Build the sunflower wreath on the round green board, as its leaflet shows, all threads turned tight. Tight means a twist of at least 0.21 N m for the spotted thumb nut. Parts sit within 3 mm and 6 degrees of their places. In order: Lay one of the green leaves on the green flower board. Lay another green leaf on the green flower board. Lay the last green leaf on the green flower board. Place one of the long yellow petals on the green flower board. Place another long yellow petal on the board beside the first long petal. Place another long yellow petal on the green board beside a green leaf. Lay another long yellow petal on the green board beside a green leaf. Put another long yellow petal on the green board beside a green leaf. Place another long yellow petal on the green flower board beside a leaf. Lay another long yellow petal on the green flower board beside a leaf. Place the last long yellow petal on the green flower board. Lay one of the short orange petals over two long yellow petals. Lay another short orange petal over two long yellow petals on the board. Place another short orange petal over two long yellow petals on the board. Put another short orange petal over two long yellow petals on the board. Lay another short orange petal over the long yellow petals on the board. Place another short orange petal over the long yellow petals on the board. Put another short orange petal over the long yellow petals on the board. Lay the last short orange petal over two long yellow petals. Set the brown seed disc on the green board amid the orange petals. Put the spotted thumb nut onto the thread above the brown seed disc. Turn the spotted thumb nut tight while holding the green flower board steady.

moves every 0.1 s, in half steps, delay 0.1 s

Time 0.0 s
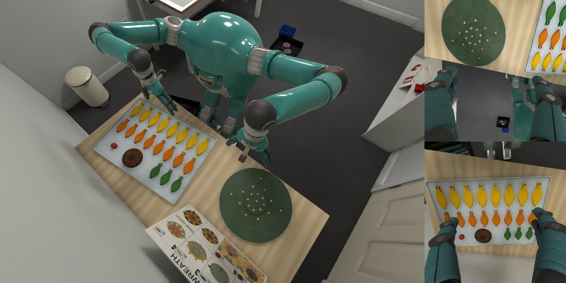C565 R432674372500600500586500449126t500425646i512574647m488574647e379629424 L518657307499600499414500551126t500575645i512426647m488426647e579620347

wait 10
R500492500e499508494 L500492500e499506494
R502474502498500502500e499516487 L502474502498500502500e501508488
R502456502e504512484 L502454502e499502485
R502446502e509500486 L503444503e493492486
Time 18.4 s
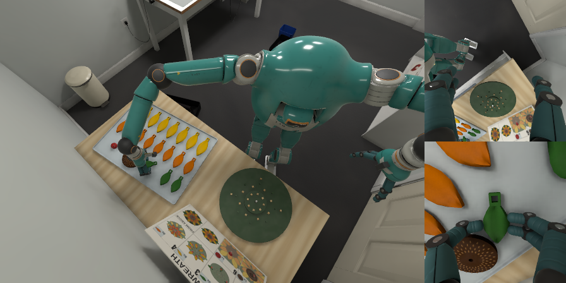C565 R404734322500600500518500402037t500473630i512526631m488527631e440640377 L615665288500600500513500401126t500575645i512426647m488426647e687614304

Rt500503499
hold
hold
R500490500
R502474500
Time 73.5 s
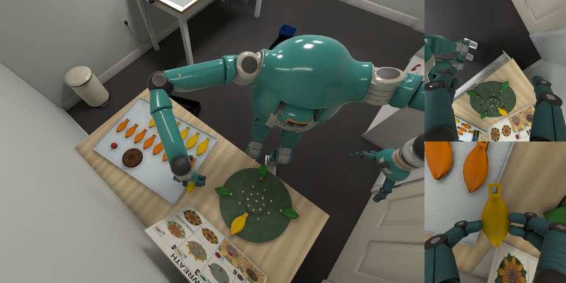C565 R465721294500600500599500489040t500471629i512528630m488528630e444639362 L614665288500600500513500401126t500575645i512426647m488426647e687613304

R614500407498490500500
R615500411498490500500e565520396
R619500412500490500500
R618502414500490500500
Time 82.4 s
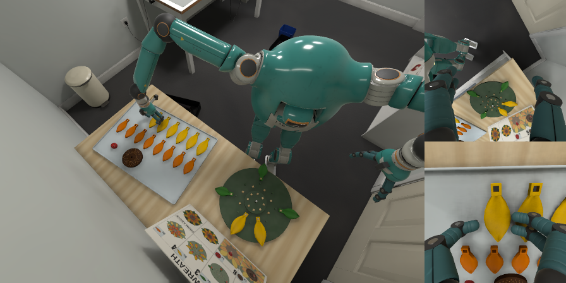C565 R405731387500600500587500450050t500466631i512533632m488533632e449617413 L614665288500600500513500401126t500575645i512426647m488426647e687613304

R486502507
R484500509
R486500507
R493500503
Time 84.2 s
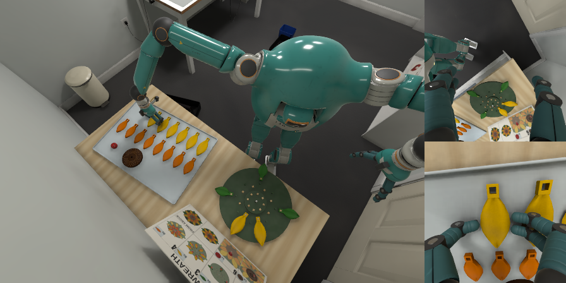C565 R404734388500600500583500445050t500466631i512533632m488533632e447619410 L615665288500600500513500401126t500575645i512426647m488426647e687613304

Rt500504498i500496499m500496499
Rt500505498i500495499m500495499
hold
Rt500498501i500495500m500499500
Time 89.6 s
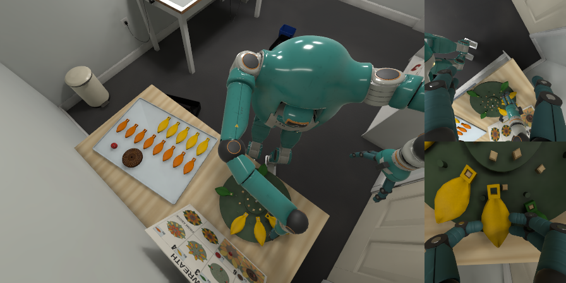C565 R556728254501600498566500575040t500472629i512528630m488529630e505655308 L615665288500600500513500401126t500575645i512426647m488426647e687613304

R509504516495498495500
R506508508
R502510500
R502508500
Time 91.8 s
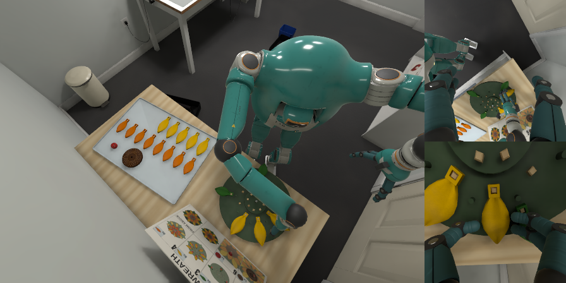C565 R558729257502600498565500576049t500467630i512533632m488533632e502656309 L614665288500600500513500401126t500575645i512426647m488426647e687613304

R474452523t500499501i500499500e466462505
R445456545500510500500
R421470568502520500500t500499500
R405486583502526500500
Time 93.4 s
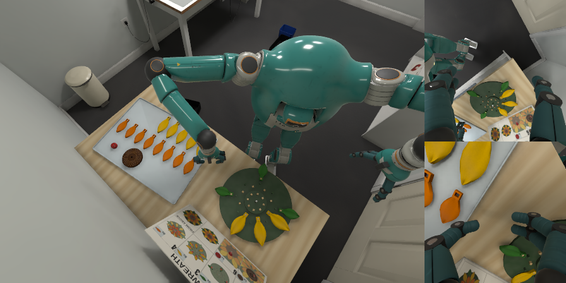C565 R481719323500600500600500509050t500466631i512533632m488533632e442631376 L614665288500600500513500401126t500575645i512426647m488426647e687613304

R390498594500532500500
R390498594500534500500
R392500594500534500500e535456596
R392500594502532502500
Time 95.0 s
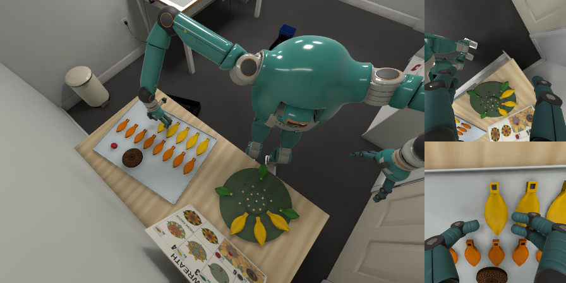C565 R418726378500600500586500450050t500466631i512533632m488533632e452614418 L615665288500600500513500401126t500575645i512426647m488426647e687613304

hold
hold
R502512500500498500500
R502522500
R502528500
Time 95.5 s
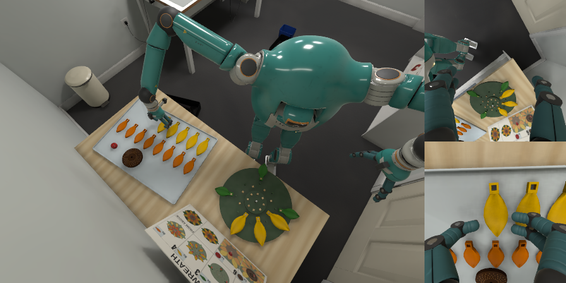C565 R418728378500600500587500450050t500466631i512533632m488533632e452614417 L615665288500600500513500401126t500575645i512426647m488426647e687613304

R502528500
R502526500500498500500
R500522500
R500514500500500500500
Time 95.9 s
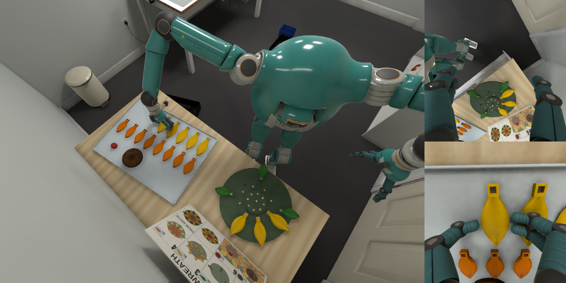C565 R418733378500600500587500451050t500466631i512533632m488533632e450616414 L615665288500600500513500401126t500575645i512426647m488426647e687613304

hold
hold
hold
Rt500505499i500495499m500496500
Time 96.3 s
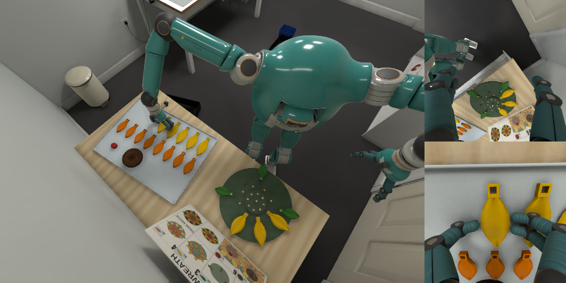C565 R418734378501600499587499451049t500466631i512533632m488532631e449616413 L615665288500600500513500401126t500575645i512426647m488426647e687613304

hold
Ri500496499m500495500
Rt500497500i500494499m500499500
Rt500503499i500499499
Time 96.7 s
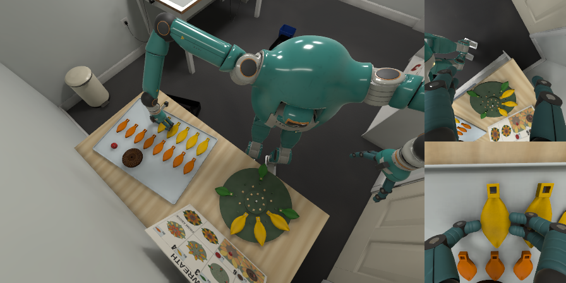C565 R418734378500600499587499451043t500469630i512529631m488529631e449617413 L615665288500600500513500401126t500575645i512426647m488426647e687613304

Rt500506498i500498499m500498499
Rt500508498
hold
Rt500505499i500497499m500497499
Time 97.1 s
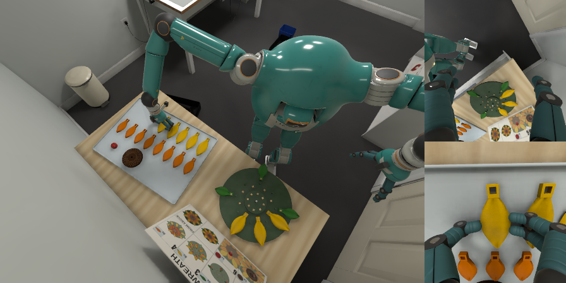C565 R418734378500600500587500451041t500471629i512528631m488529630e449617413 L615665288500600500513500401126t500575645i512426647m488426647e687613304

Rm500496499
hold
R500496498
R500484498
R508466494
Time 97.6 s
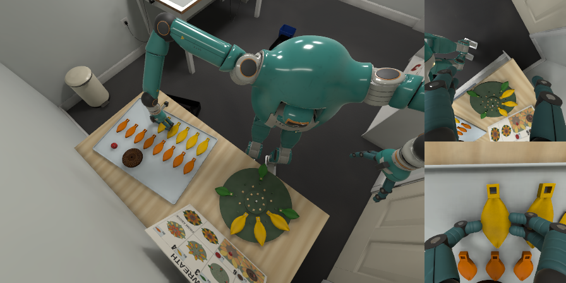C565 R418734378500600500587500451040t500471629i512528630m488529630e449616413 L615665288500600500513500401126t500575645i512426647m488426647e687613304

R520452484
R544448467500490500500e520482527
R572458447500474498500e514490518
R593472427500460498500e502498500
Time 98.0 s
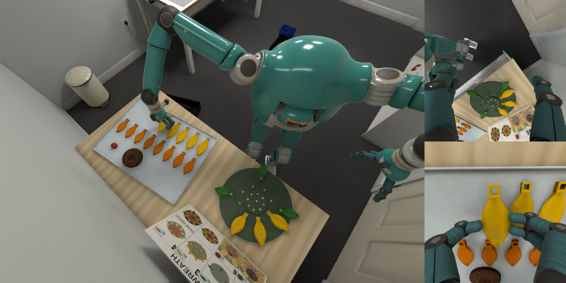C565 R423725375500600500588500453040t500472629i512528630m488529630e453613418 L615665288500600500513500401126t500575645i512426647m488426647e687613304

R608488414500450500500e486508478
R613498411500446500500e476518462
R617502410500446498500
R619502412500446498500
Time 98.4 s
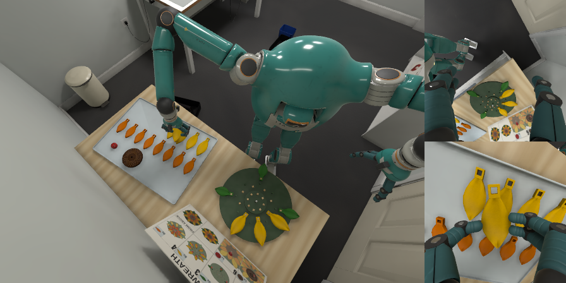C565 R445721358499600500599501486040t500472629i512528630m488529630e451614415 L615665288500600500513500401126t500575645i512426647m488426647e687613304

R619502412500444498500
R618502414500446498500
R622502415498446498500
R624500418498444500500e484556371
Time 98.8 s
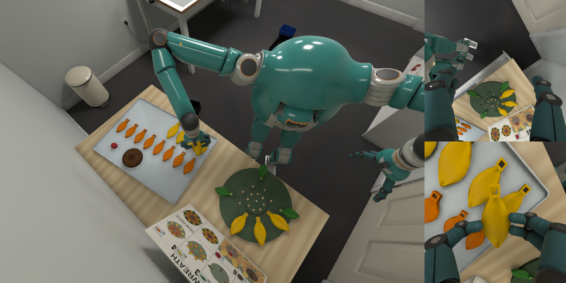C565 R470721339500600501596500526040t500472629i512528630m488529630e443623397 L615665288500600500513500401126t500575645i512426647m488426647e687613304

R621500421500444500500e500554358
R623500421500446500500e518552350
R627502422500446498500e540550345
R624500424498446498500
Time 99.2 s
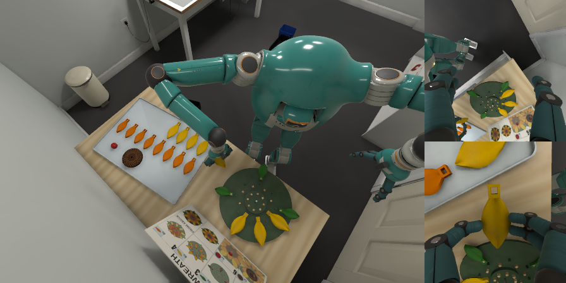C565 R497721322500600500578500563040t500472629i512528630m488529630e443635367 L614665288500600500513500401126t500575645i512426647m488426647e687613304

R626502426500444498500
R627502429500444500500
R632500428498444500500e600524377
R629504429498446498500e609516394
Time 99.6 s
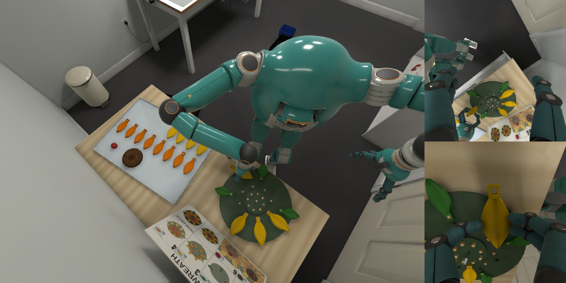C565 R524721306500600501546500589040t500472629i512528630m488529630e458644336 L614665288500600500513500401126t500575645i512426647m488426647e687613304

R629512429500446498500
R621518435500450500500
R609522445498456500500
R584522458498468500500
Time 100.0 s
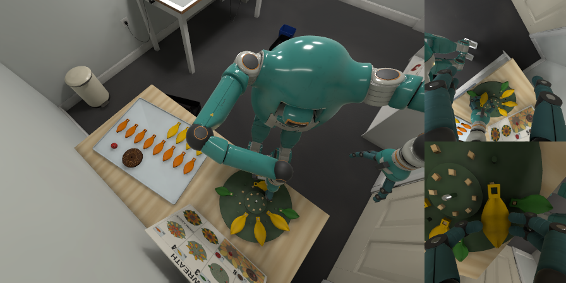C565 R551723291500600501508499600040t500472629i512528630m488529630e482648316 L615665288500600500513500401126t500575645i512426647m488426647e687613304

R559520468
R533516481
R514512493498500498500
R502508498
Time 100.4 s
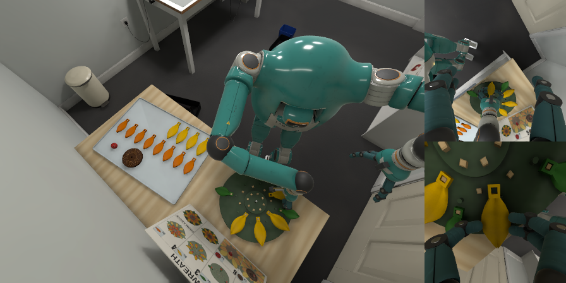C565 R565727284499600500494500600040t500472629i512528630m488529630e496652310 L615665288500600500513500401126t500575645i512426647m488426647e687613304

hold
hold
hold
hold
hold
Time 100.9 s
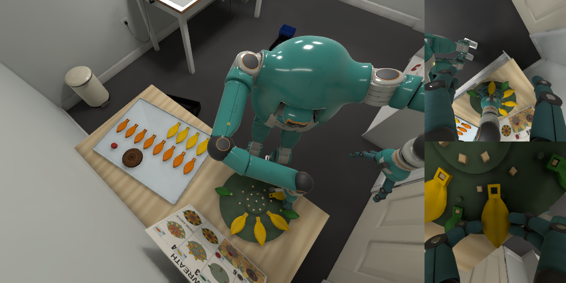C565 R565728284500600500494500600040t500472629i512528630m488529630e496653310 L615665288500600500513500401126t500575645i512426647m488426647e687613304

R499500487500500498500
R500500475501498494500
R500500473499496494500
R498502481499498494500
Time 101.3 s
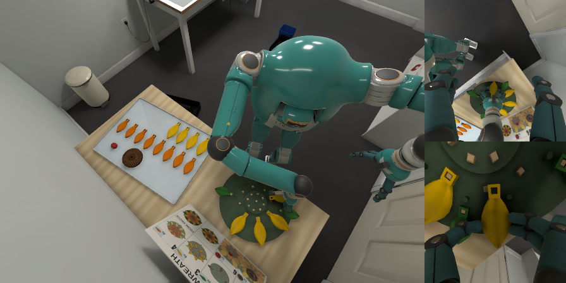C565 R565728281503600501493500600040t500472629i512528630m488529630e496653310 L615665288500600500513500401126t500575645i512426647m488426647e687613304

R500506490
R503510497
R502510500
R498506502
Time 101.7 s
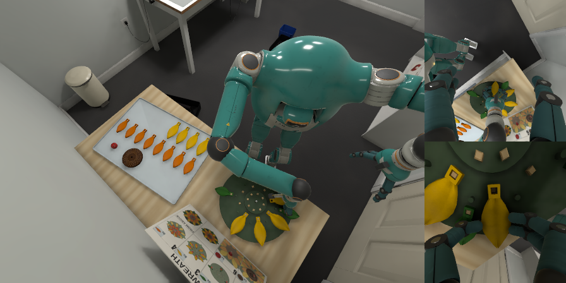C565 R565730279505600500492500600040t500472629i512528630m488529630e496655311 L614665288500600500513500401126t500575645i512426647m488426647e687613304

R496506499
R498506498
R500506498
R500504500
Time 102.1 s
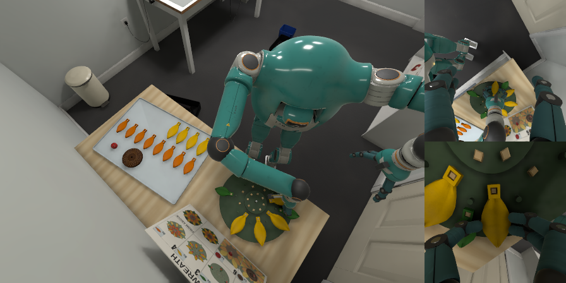C565 R565731279505600500492500600040t500472629i512528630m488529630e496656311 L615665288500600500513500401126t500575645i512426647m488426647e687613304

R500504502
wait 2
R500502500t500502500i500499500m500498500
R500500500t500500501i500499500m500499500
Rt500498500i500502500m500502500
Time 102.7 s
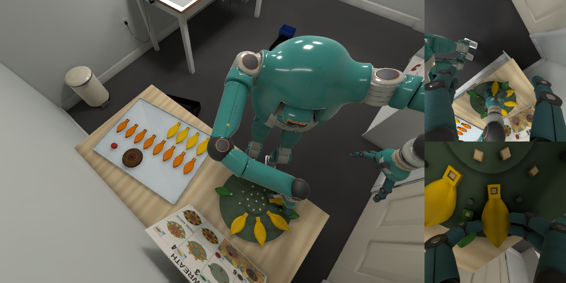C565 R565731279505600500492501600040t500472629i512528630m488529631e496656311 L615665288500600500513500401126t500575645i512426647m488426647e687613304

R500500500t500497500i500503500m500503500
Rt500496501i500504501m500504502
Rt500497501m500502501
Rt500497501
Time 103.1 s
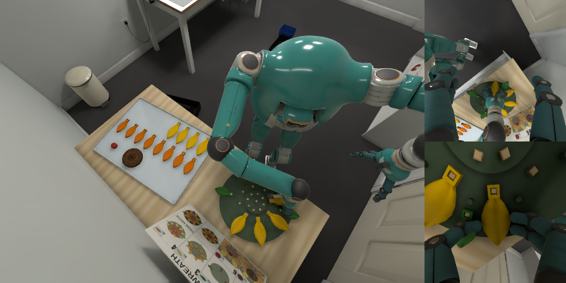C565 R565731279505600500492500600046t500469630i512531631m488532632e496656311 L615665288500600500513500401126t500575645i512426647m488426647e687613304

R500498500t500497501i500501500
R502488500501500506500
R500474500500500510500t500497501
R490460506t500499500
R474452515502502502500
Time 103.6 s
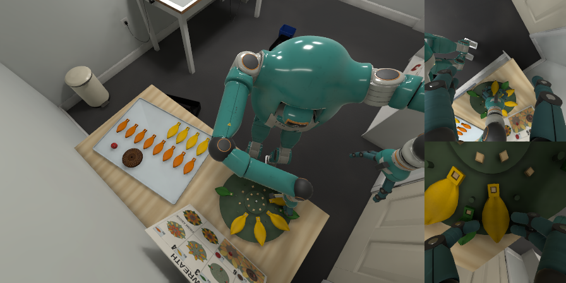C565 R565728279501600500492500600049t500466631i512532631m488532632e497653310 L614665288500600500513500401126t500575645i512426647m488426647e687613304

R443456532500516500500m500501500
R417470549500532500500e414468536
R396484560502546500500
R387494564502554500500
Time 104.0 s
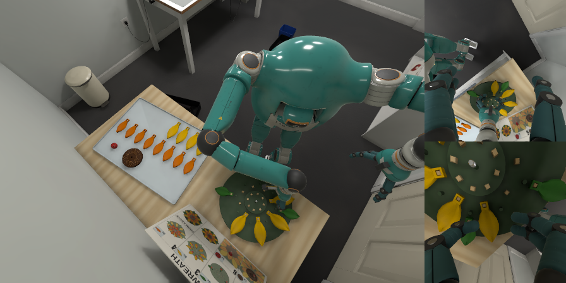C565 R554720285500600499504501600049t500466631i512532631m488533632e485647314 L615665288500600500513500401126t500575645i512426647m488426647e687613304

R384500568502558500500
R384500568502558500500
R386500568502556502500
R385500570500556502500e418472608
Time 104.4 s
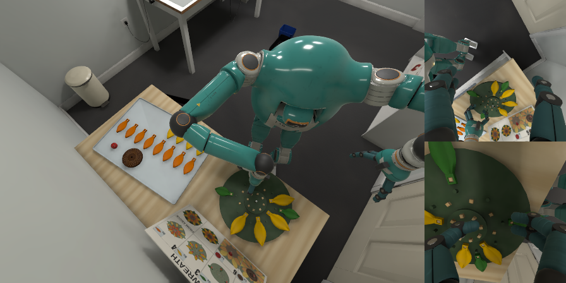C565 R529719299501600500544500590050t500466631i512532631m488533632e462644331 L614665288500600500513500401126t500575645i512426647m488426647e687613304

R385500572500558500500e425466620
R386500575502558500500e436464629
R388500577502558500500
R391498573500556500500
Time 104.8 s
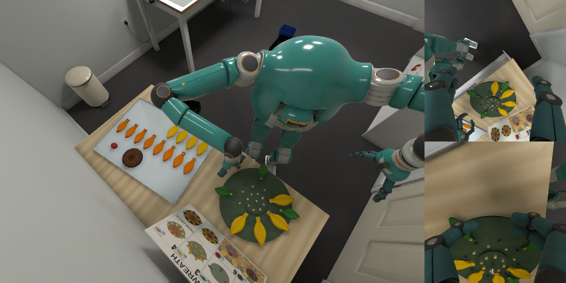C565 R504719315500600500577500563050t500466631i512532631m488533632e446637356 L615665288500600500513500401126t500575645i512426647m488426647e687613304

R390502577502556500500
R391498580502556500500
R391498582500558502500
R391500584500558502500
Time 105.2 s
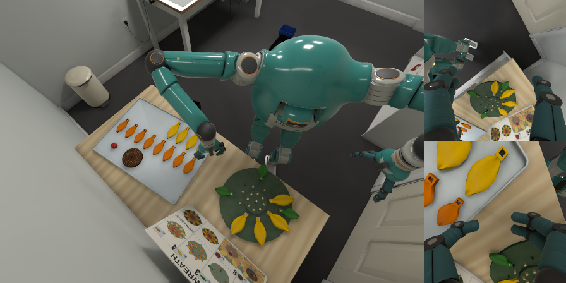C565 R481719331501600500596499526050t500466631i512532631m488533632e442628386 L614665288500600500513500401126t500575645i512426647m488426647e687613304

R395500583500556500500
R395500583500556500500e537458590
R394508585502556500500
R401516584502554500500
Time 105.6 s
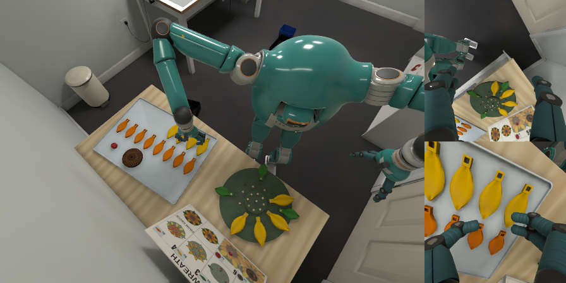C565 R458719349501600500599499483050t500466631i512532631m488533632e448616409 L615665288500600500513500401126t500575645i512426647m488426647e687613304

R408520579502550502500
R421520566500540502500
R444518547500522502500
R462516532
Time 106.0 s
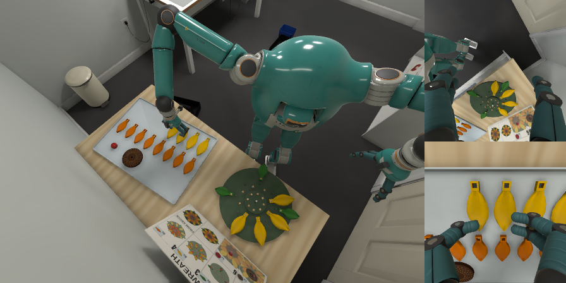C565 R439723365501600500586500450050t500466631i512532631m488533632e453612417 L615665288500600500513500401126t500575645i512426647m488426647e687613304

R482514514e498508502
R495510505500500500500
hold
hold
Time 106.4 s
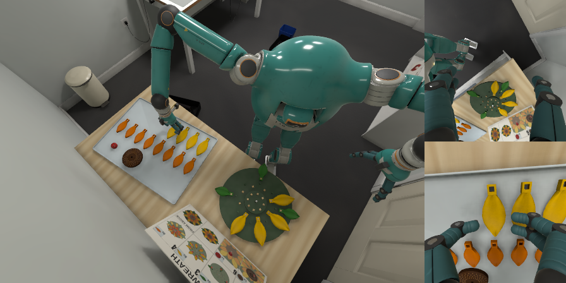C565 R434726369500600500585500447050t500466631i512532631m488533632e453613417 L614665288500600500513500401126t500575645i512426647m488426647e687614304

hold
hold
hold
R498512500
R494522501500498500500
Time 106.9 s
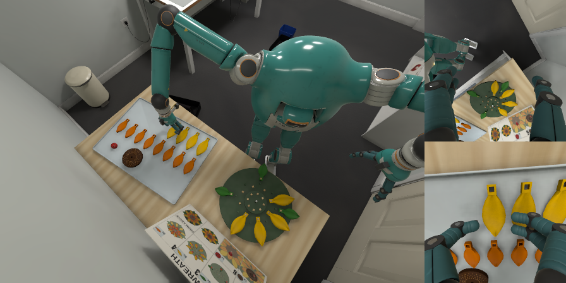C565 R434726369500600500585500447050t500466631i512532631m488533632e453612417 L615665288500600500513500401126t500575645i512426647m488426647e687613304

R494526501
R496524499
R493516505
R488506508
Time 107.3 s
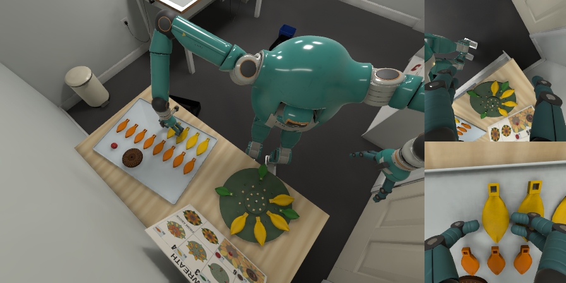C565 R433731370500600500585500447050t500466631i512532631m488533632e451614414 L614665288500600500513500401126t500575645i512426647m488426647e687613304

R486502509
R486500509
R498498502500506500500
R507498495500510500500
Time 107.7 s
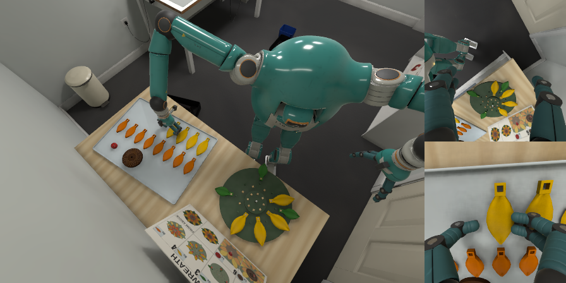C565 R430732371500600500585500447050t500466631i512532631m488533632e450615414 L615665288500600500513500401126t500575645i512426647m488426647e687613304

R507498495500508500500
R502500498
hold
hold
hold
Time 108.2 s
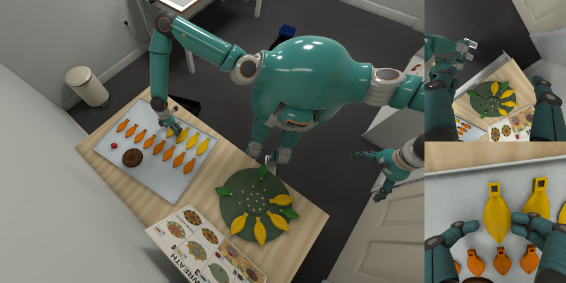C565 R431732371500600500582500443050t500466631i512532631m488533632e450615414 L614665288500600500513500401126t500575645i512426647m488426647e687613304

R505500497500496500500
R507502495500492500500
R505510497
R502518500
R500514502
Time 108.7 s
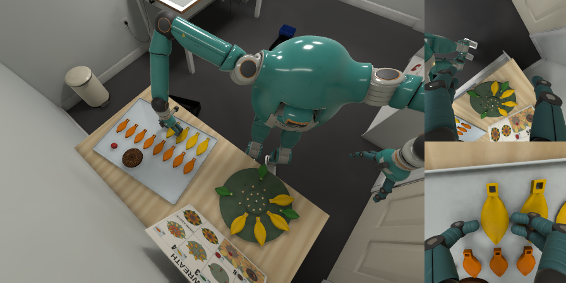C565 R432732370500600500584500446050t500466631i512532631m488533632e450615413 L615665288500600500513500401126t500575645i512426647m488426647e687613304

hold
R500504500i500501501
hold
Rt500504499i500496500m500496500
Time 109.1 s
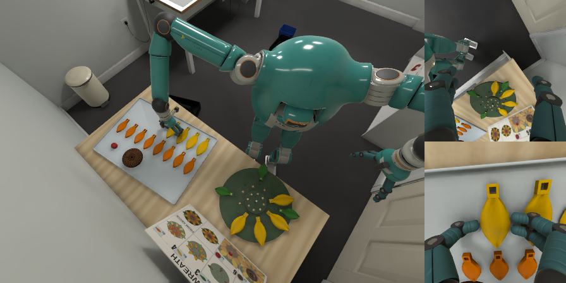C565 R432734370501600499584499446049t500466631i512532631m488533631e449615412 L615665288500600500513500401126t500575645i512426647m488426647e687613304

Rt500505499i500495499m500495499
hold
Ri500495500m500498500
Rt500503500i500499500m500499500
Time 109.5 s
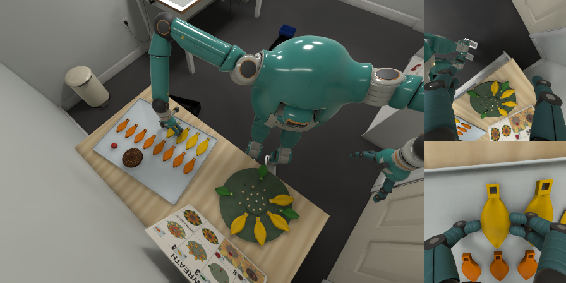C565 R432734370500600500584499446043t500469630i512529631m488530631e449616412 L615665288500600500513500401126t500575645i512426647m488426647e687613304

Rt500505498i500498499m500497499
Rt500506498
Ri500497499
hold
Rt500503500
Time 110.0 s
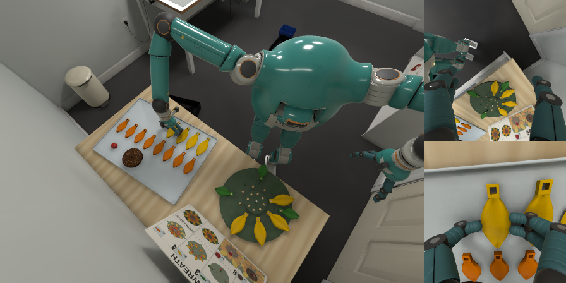C565 R432734370500600500584500446041t500471629i512529631m488530631e449615412 L615665288500600500513500401126t500575645i512426647m488426647e687613304

hold
R500500500
R500490500
R503476497
R513460487t500503499
R526450475500494500500
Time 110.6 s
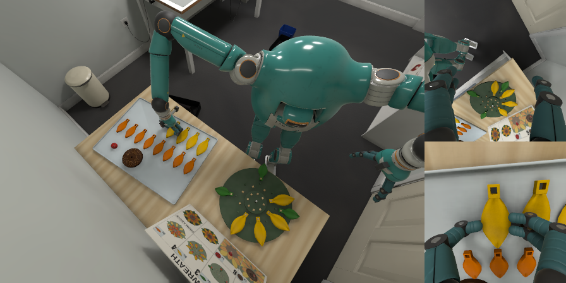C565 R432732370500600500584500446040t500471630i512528630m488529630e450614413 L614665288500600500513500401126t500575645i512426647m488426647e687613304

R552454452500470500500e507496514
R575464433502440500500e493508494
R593480417502420500500e479520468
R603494411500410498500
